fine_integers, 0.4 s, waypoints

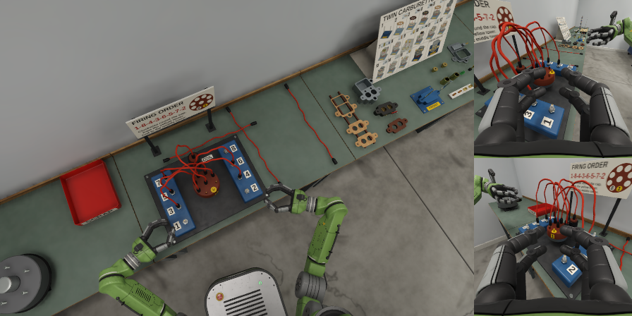R 515 -200 244, 50 85 -18, 86 -50 1, 22, tips 18 -19 146, 18 19 146, -18 19 146, -18 -19 147. L 514 199 242, 49 -85 -18, -87 -50 0, 23, tips 19 19 147, 18 -19 147, -18 -20 146, -18 19 147. Base. Camera 348 12 1354, 30 -12 -95, -29 -96 3
51536,-20041,24351,-17514,-10121,-14626,2191,1824,-1916,14643,1842,1875,14649,-1842,1924,14619,-1842,-1899,14678,51387,19895,24237,17496,-10067,14566,2255,1891,1947,14666,1842,-1908,14661,-1842,-1953,14634,-1842,1891,14688,0,0,0

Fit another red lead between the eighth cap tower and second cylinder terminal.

51530,-20039,24352,-17510,-10121,-14625,2210,1825,-1966,14635,1842,1868,14654,-1842,1917,14623,-1842,-1889,14683,51385,19887,24241,17497,-10066,14562,2261,1896,1947,14670,1842,-1865,14619,-1842,-1931,14629,-1842,1925,14721,47,-12183,488
